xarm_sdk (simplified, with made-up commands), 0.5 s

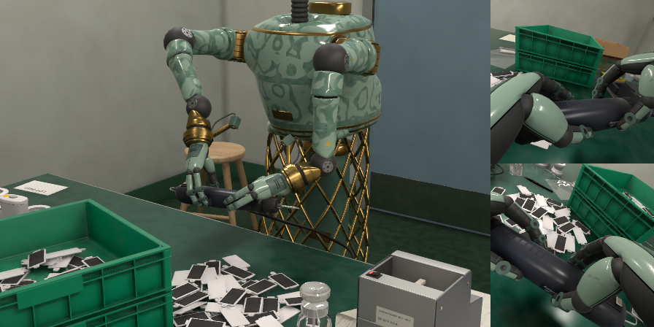R 472 54 113, -13 32 -94, 98 19 -7, 41, tips 12 13 104, 18 67 105, 3 67 105. L 458 110 113, 18 -85 -50, -98 -17 -5, 30, tips 12 -17 104, 16 -61 105, 2 -59 105. Camera 1559 1006 617, -75 -59 -29, -62 79 -1
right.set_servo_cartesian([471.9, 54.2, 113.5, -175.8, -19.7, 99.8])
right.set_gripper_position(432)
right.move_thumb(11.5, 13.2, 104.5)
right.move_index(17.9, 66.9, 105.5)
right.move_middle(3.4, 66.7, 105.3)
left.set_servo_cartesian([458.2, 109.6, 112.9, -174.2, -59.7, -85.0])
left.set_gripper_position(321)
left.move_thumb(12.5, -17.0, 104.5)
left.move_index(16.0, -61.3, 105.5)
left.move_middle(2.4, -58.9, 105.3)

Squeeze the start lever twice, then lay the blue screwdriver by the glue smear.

right.set_servo_cartesian([472.4, 53.3, 113.7, -175.8, -19.6, 99.5])
right.set_gripper_position(490)
right.move_thumb(11.7, 9.7, 104.7)
right.move_index(18.4, 70.4, 105.6)
right.move_middle(3.3, 70.7, 105.4)
left.set_servo_cartesian([457.3, 109.7, 114.2, -174.3, -59.9, -85.0])
left.set_gripper_position(168)
left.move_thumb(16.5, -52.0, 90.5)
left.move_index(17.0, -36.2, 96.4)
left.move_middle(3.5, -46.1, 100.2)
